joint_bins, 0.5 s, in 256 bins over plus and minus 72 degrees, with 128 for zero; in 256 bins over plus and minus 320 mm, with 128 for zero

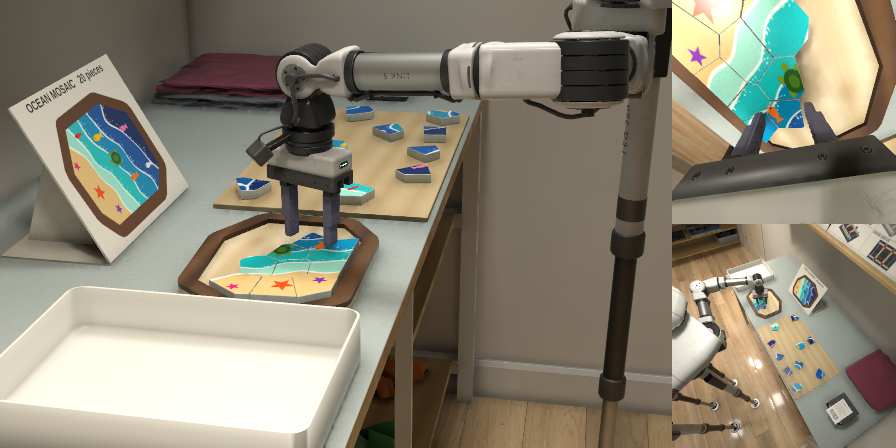R joints -66 102 93 105 79 84 -82, 720 117 49, 0 0 -100, 70 -72 0, 55. Torso joints 549. Base. Camera 939 1526 626, -16 -91 -37, -98 18 -2

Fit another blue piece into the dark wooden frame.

134 131 123 139 125 130 135 162 128 128 128 128
